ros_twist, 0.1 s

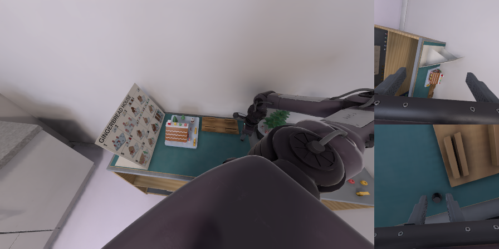R 234 -581 58, 0 0 -100, 53 -85 0, 33. L 261 438 366, 66 -56 -50, 45 -23 86, 110. Base. Head -38 52. Camera 109 -47 712, 49 -38 -79, -61 -79 0

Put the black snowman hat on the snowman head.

right_twist: {linear: {x: -0.036, y: -0.021, z: -0.033}, angular: {x: 0.02, y: 0.00, z: -0.07}}
right_gripper: {position: 0.033}
left_twist: {linear: {x: 0.000, y: 0.000, z: 0.000}, angular: {x: 0.00, y: 0.00, z: 0.00}}
left_gripper: {position: 0.110}
cmd_vel: {linear: {x: 0.000, y: 0.000}, angular: {z: 0.00}}
head: {pan: 0.00, tilt: 0.00}
